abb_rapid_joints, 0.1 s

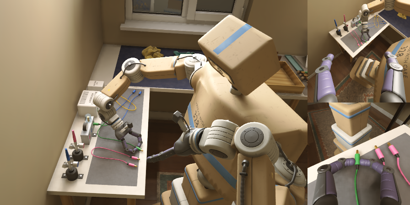R joints 75 36 -108 68 -69 48 77, 283 -222 2, -53 58 -61, 74 67 0, 7, tips 0 -15 129, 0 9 130. L joints 109 41 -41 142 -78 26 -114, 268 88 388, 24 -66 -71, -85 -50 18, 126, tips 0 75 146, 0 -74 147. Torso joints 483. Base. Camera 471 553 945, -24 -74 -63, -96 26 6
T_ROB_R: MoveAbsJ [74.6,36.2,-108.2,68.4,-68.9,48.5,77.3], vmax, fine, tool0;
T_ROB_R: g_MoveTo 7.4;
T_ROB_R: Set_thumb [0.0,-15.1,129.0];
T_ROB_R: Set_index [0.0,8.9,129.5];
T_ROB_L: MoveAbsJ [109.1,40.9,-41.2,141.6,-78.1,26.0,-114.2], vmax, fine, tool0;
T_ROB_L: g_MoveTo 126.1;
T_ROB_L: Set_thumb [0.0,74.6,146.0];
T_ROB_L: Set_index [0.0,-74.1,146.5];
Set_torso [483.1];
Set_base [0.0,0.0,0.0];

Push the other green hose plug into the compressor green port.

T_ROB_R: MoveAbsJ [73.5,39.1,-105.8,70.2,-68.2,47.9,79.2], vmax, fine, tool0;
T_ROB_R: g_MoveTo 0.0;
T_ROB_R: Set_thumb [0.0,4.3,116.5];
T_ROB_R: Set_index [0.0,-18.4,107.9];
T_ROB_L: MoveAbsJ [109.2,40.9,-41.2,141.6,-78.1,26.1,-114.2], vmax, fine, tool0;
